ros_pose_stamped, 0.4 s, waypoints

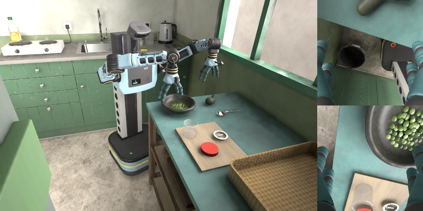R 499 -28 142, 0 0 -100, 0 100 0, 112, tips 19 -66 131, 19 66 131, -19 66 131, -19 -66 131. L 427 358 148, 0 0 -100, 0 -100 0, 112, tips 19 66 131, 19 -66 131, -19 -66 131, -19 66 131. Base. Camera 1251 -644 633, -71 50 -50, 57 82 2
right_pose: {position: {x: 0.4987, y: -0.0276, z: 0.1421}, orientation: {x: 0.000, y: -1.000, z: 0.001, w: 0.001}}
right_gripper: {position: 0.1117}
right_thumb: {thumb_x: 0.0186, thumb_y: -0.0658, thumb_z: 0.1312}
right_index: {index_x: 0.0186, index_y: 0.0657, index_z: 0.1312}
right_middle: {middle_x: -0.0186, middle_y: 0.0657, middle_z: 0.1312}
right_ring: {ring_x: -0.0186, ring_y: -0.0657, ring_z: 0.1312}
left_pose: {position: {x: 0.4268, y: 0.3583, z: 0.1476}, orientation: {x: 1.000, y: 0.000, z: -0.002, w: 0.001}}
left_gripper: {position: 0.1117}
left_thumb: {thumb_x: 0.0186, thumb_y: 0.0661, thumb_z: 0.1311}
left_index: {index_x: 0.0186, index_y: -0.0661, index_z: 0.1310}
left_middle: {middle_x: -0.0186, middle_y: -0.0661, middle_z: 0.1310}
left_ring: {ring_x: -0.0186, ring_y: 0.0661, ring_z: 0.1310}
base: {forward: 0.0000, left: 0.0000, turn_left: 0.000}

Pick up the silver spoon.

right_pose: {position: {x: 0.4986, y: -0.0280, z: 0.1422}, orientation: {x: 0.000, y: -1.000, z: 0.001, w: 0.001}}
left_pose: {position: {x: 0.4267, y: 0.3579, z: 0.1479}, orientation: {x: 1.000, y: 0.000, z: 0.000, w: 0.000}}
base: {forward: 0.0221, left: 0.0815, turn_left: -0.178}
